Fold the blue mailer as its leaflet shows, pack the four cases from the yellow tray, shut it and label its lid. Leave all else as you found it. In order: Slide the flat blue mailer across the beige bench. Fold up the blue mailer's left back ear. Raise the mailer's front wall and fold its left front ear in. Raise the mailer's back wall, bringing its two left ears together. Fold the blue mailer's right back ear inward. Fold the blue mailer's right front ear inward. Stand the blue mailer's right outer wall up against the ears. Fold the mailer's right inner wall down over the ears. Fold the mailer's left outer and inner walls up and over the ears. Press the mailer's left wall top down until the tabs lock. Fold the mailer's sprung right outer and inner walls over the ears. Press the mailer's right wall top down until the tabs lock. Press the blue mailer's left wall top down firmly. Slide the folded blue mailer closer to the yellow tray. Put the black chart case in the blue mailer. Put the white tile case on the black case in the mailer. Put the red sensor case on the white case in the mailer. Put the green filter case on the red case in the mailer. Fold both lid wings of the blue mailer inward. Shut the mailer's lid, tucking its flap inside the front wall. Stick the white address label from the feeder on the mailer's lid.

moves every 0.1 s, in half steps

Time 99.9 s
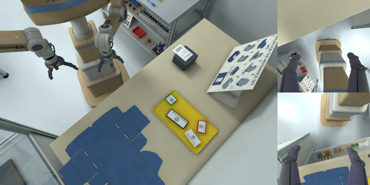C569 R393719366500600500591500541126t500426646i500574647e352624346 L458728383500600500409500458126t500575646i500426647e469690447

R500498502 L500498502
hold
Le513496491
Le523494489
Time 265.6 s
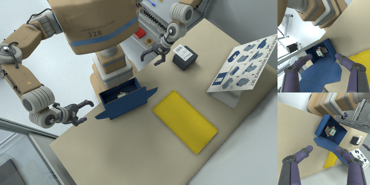C569 R441699304537587531547453575060t500461646i500538647e384631333 L514704377453587486588547496064t500541646i500460646e571636438

hold
hold
hold
R529512509 L515492461t500499500i500502500
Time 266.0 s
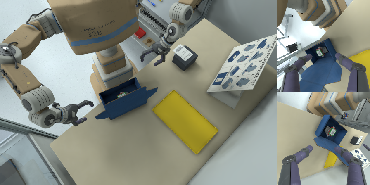C569 R441699304538587531547453575060t500461646i500538647e384631333 L514704377453587486588547496064t500541646i500459646e571636437

R556528517 L532488419t500494500i500508500
R567536516 L538488404t500499500i500501500
R563530515498502500500 L534486403t500493499i500510499
R539516513 L521492404t500501500i500498500
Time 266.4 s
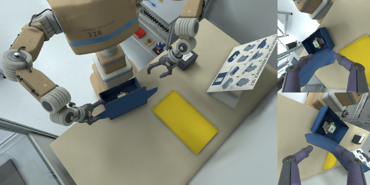C569 R456707307537588531548454575060t500461646i500538647e391636331 L523702354453587487588547496052t500535645i500466646e562634423

L503502410498500498500
L469518422
R496498504500506500500 L443530439498494500500
R497500508506536503500 L455524471504462500500
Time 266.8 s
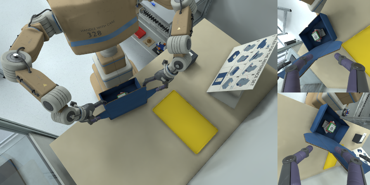C569 R456707307538588530549454574060t500461646i500538647e391637331 L517706339453587487588547497059t500538646i500462646e547638408

R499500512509570505500 L480510498508430503500e544522523
R498496516512586499500 L493500511505414511500e569524546
R496496518517586492500 L492496515502414518500e567538546
R496496518532576482500t500501500 L490496515504422535500e563554546
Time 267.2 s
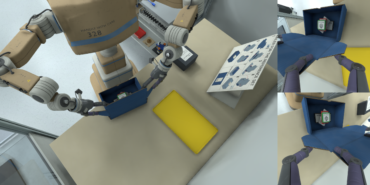C569 R456707309553584511581446523060t500461646i500538647e372645329 L513707339460584463566554552059t500538646i500462647e560643415

R498498518546564471500 L488500515504434555500t500501500e560568551
R498502520551544460500 L486502514498456566500e563588564
R495502524553532446500e412582528 L488502519487470573500
R490502519546528433500i500501500 L493502521473472575500t500501501
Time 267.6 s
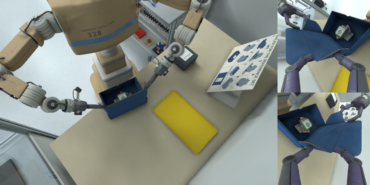C569 R456707313577562516564426479059t500462646i500537647e353660333 L510707341443562447520574564060t500539646i500462647e573661430

R485502510542532432500 L502502520471466573500
R490508501557540464500 L507510509504460569500
R505512495573536497500 L505514493539466563500t500499500
R527514495561502513500 L489512477545498542500
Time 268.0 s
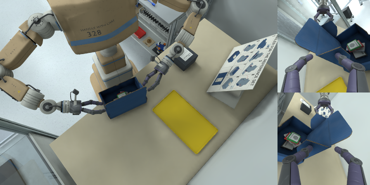C569 R455709313593535513534436431060t500461646i500538647e343672339 L511709341436535432463564567061t500539646i500462646e577679443

R540510505535472510500 L475510471530528522500t500498500
R543506513502468486500t500501500 L467506474491532509500t500499500
R540506523474478461500 L461506485453520503500
R533514528458484445500 L461514493430514500500
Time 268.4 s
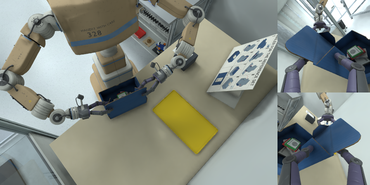C569 R463710315592526530540433437059t500462646i500538647e354676334 L504710336422526443472567569059t500538646i500462646e572682433

R527522525449486440500e528562503 L467522492420514495500
R526524515436480444500 L475524489418520482500
R523520509431478454500t500499500 L483520488423522471500i500501500
R513512506455486473500i500499500 L489510493452514478500
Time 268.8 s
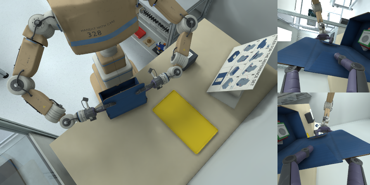C569 R468714318592503538512403478059t500463646i500539647e363686333 L499714334415503447490597522061t500538646i500461647e565692428

R504502504483494490500 L494502499483504492500t500501499i500502500
Rt500499501
Li500503500
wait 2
Ri500498500 Lt500500501
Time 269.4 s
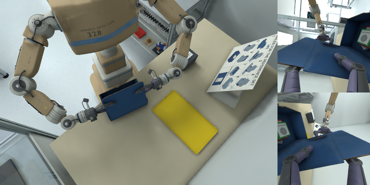C569 R468715319591502541509401485060t500461647i500538647e364686333 L498715334414502449493599515060t500538646i500461647e565692427

hold
Rt500500499 Lt500501501i500503500
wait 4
R500498502504502504500 L502498504504498502500
R490502501527508523500 L509502511533492510500e513488510
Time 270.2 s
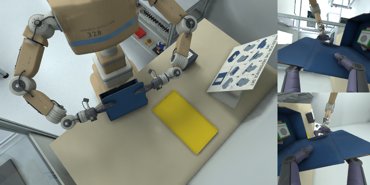C569 R468715318592504539512403481060t500461646i500538647e364686333 L499715334415503448491597521060t500539646i500462647e565692427

R478504499551514542500 L516506518565488516500
R472506499560516551500t500500501 L520506522578484519500
R470508494560514553500 L523506523578486519500
R454506480549504548500 L547506528567496512500
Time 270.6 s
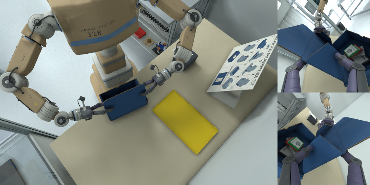C569 R462718317591523535541431440059t500461646i500537647e357681333 L504718339418522447474569568060t500539646i500463647e570687432

R440502465536494538500i500501500 L565504528552504506500t500499500
R459498475520494520500 L548500520528506503500i500501500
R487496494505496507500 L515496510510504501500i500499500
R498496504500498502500 L500496504i500498500
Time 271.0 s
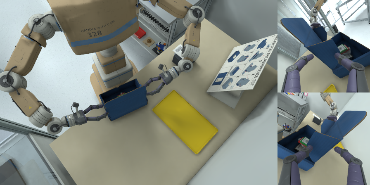C569 R454718312586530541551445433060t500461647i500538647e359675331 L512718342417530453475555580058t500539646i500464647e572682433

hold
hold
hold
hold
R502498502
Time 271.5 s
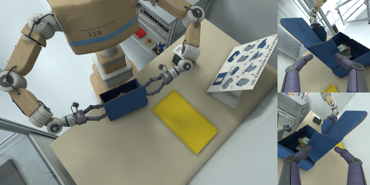C569 R454718312586530541551445434060t500461647i500538647e359675331 L512718342417530454475555580060t500539646i500462647e572681432

hold
R502496502
hold
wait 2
R479512477485492494500t500488499i500512500 L532464504494492497500
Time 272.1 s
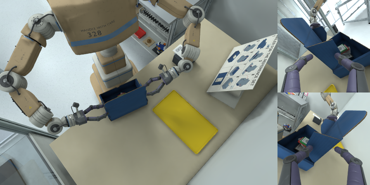C569 R455718312586530541551445434060t500461647i500538647e360675331 L512718342417530454475555580060t500539646i500462647e572681432

R461526455465482488500t500480499i500520500 L558430501489484495500
R481534459448472482500 L541398491483476490500e525462541
R511540475434464476500t500491500 L509380477479468489500e519462530
R528542483428460475500 L495370471477464489500e512464518
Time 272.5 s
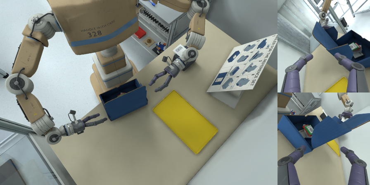C569 R451726304582534547551420469098t500442646i500556647e372674328 L520698338429528436466566567060t500539646i500462647e577674441

R537540490430462476500 L490374469477464489500e504464498
R559532511446470482500 L468388462479468489500
R581522534465482488500 L441414455483476492500
R595512547481492494500 L409452449491486495500
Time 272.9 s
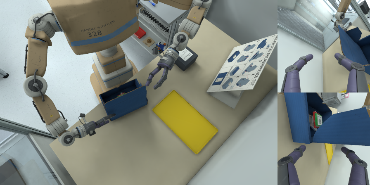C569 R461734304576542550542410511099t500441646i500557647e386677327 L515676330446523419458576550060t500538646i500462647e576667436

R588504553492498497500 L388486444
R551500542489496493500 L378500441e435500400
R509498523484492486500 L385506448e428500409
R495494511489494489500 L423514473e452512446
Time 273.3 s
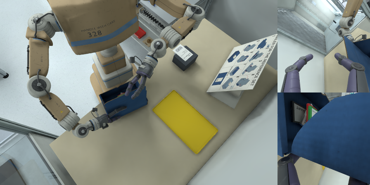C569 R476735313576542549534409524099t500441646i500557647e389677327 L490673316449522417458578546060t500538646i500462647e563666415

R497496508496498496500 L468524500498498500500e484518484
R501496506 L489524525494500499500
L485522541489500495500
L471522561473500487500
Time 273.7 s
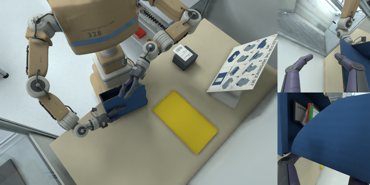C569 R476735314577541549532409526099t500441646i500558647e388677327 L485677318450520416458580543060t500538646i500462647e562670415

L459530578460502479500
L463542572460502479500t500506500
L471554555466500482500t500511501
L484566534479498487500t500516501e483584528
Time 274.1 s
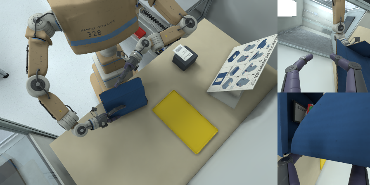C569 R475735314577541549532409526100t500441646i500558647e388677327 L476683334451501413471594518046t500525644i500462647e562688421

L494574517496498496500t500521502e485558522
L500572500521500511500t500520502e495522509
L505566489540500521500t500515501e502490496
L505540491531498514500t500510500
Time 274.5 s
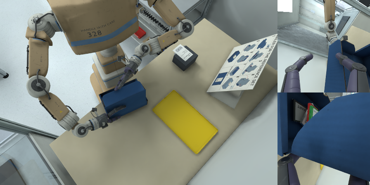C569 R476735314577541549532409526100t500441646i500558647e388677327 L476697335451507413467591526063t500542646i500462647e561694423

L502512498512498503500t500506500
Lt500503500
Lt500501500
Lt500500501
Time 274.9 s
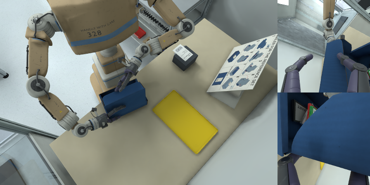C569 R475735314577541549532409526100t500441646i500558647e388677327 L476700334451513414463586534066t500545646i500462647e561693423

L500500502t500499500
Lt500499500
R497496508493496493500 L497506510502502500500t500499500
R492498515480488484500 L491516521508502503500t500499500
